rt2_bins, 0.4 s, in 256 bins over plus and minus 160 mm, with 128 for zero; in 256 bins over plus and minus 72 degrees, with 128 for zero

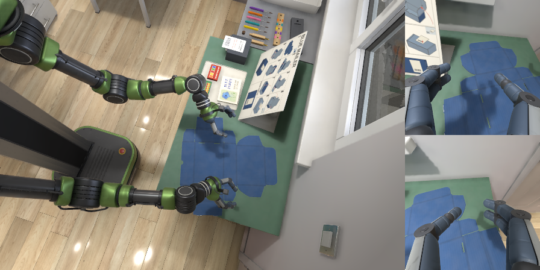R 873 4 929, 78 1 -62, 4 -100 2, 40, tips 0 -29 145, 12 28 147, -12 28 147. L 772 294 930, 79 -3 -61, -3 -100 1, 80, tips 0 49 145, 12 -48 147, -12 -48 147. Base. Camera 738 -102 1995, -5 28 -96, 95 29 3

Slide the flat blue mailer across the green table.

0 128 129 100 128 128 128 174 128 128 128 128 128 128 128 128 128 128 128 100 128 128 128 93 128 128 128 128 128 128 128 128 128 128 128 128
